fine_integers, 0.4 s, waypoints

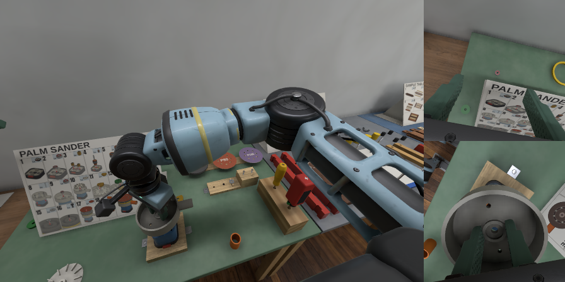R 416 58 163, 0 -1 -100, 70 72 -1, 29. L 653 464 369, 56 0 -83, 0 -100 0, 78. Base. Head -16 36. Camera 168 -24 566, 77 -22 -59, -28 -96 0
41601,5823,16266,11843,29071,-209,2851,65321,46420,36908,-30000,-8,-9223,7766,0,0,0,-2799,6367

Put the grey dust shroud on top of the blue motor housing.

41860,6149,15853,11832,29049,-152,1633,65299,46381,36936,-30001,-5,-9228,7766,2,10,0,-2794,6368
